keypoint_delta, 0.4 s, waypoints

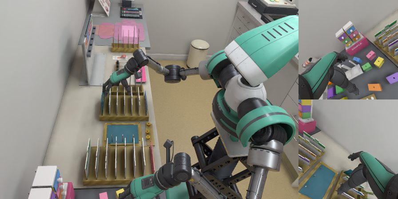R -92 754 900, 0 100 0, -99 0 -12, 96, tips 15 -12 123, 23 106 124, 6 106 125, -10 40 66, -21 39 60. L 35 758 376, 0 100 0, 99 0 12, 96, tips 15 12 123, 21 -106 124, 4 -106 125, -13 -107 122, -28 -104 102. Base. Camera 1001, 6 65 75, 100 -9 0

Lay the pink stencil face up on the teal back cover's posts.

R499500500500499501500499501t500500500i499500500m499500500r500500500l500500500 B472554525
